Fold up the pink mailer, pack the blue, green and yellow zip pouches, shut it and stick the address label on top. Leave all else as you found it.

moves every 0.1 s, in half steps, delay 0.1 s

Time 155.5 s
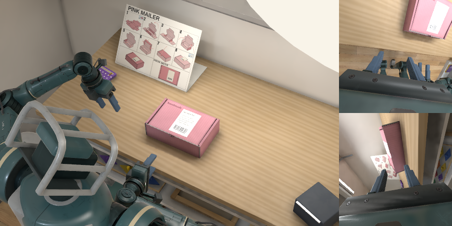C548 R470872534539527588485596477044e515872454 L432848574529596498581474447060e349826562

done
